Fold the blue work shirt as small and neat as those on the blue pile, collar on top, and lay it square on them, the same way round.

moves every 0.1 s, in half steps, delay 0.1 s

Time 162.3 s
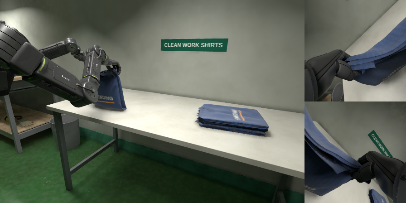C517 R439541514524593526541466584004t514534603i517551605m503550604r489546602l476547592e425549420 L389541538502600505456505410004t515465603i518448605m504449605r490453602l476453592e310521487

hold
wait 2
R500494496 L500494498
R500484496e496484504 L500484498e504484500
R500466498e496468504 L500466498e504468500
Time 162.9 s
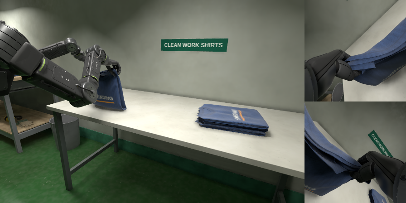C517 R439540514524593526541466584004t514534603i517551605m503550604r489546602l476547592e425549420 L389540538502600505456505410004t515465603i518448605m504449605r490453602l476453592e311520487

R498448498e497450506 L498448496e504452500
R498434496e499440508 L498434496e506442501
R498432496e501438506 L498432496e506440501
R500436496e500440504 L500438498e506442501
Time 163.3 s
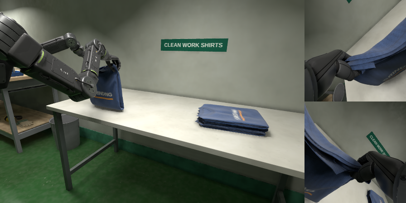C517 R439531514524593526541466584004t514534603i517551605m503550604r489546602l476547592e424541420 L389531538502600505456506410004t515465603i518448605m504449605r490453602l476453592e311512487

R500442498e500440504 L500442498e506444501
R500444498e500442502 L500444498e504444500
R500444498e500442502 L498444496e504444500
R500444496e500442502 L498444496e504444500
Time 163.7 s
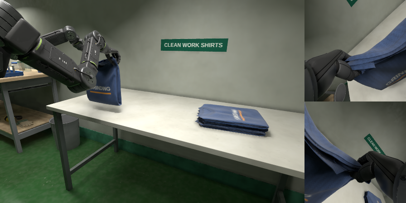C517 R439522514524593526541466584004t514534603i517551605m503550604r489546602l476547592e424532421 L389522539502600505456505410004t515465603i518448605m504449605r490453602l476453592e311503487

R500452496e500446498 L498450496e502448498
R498466496e498458498 L498466498e502460498
hold
hold
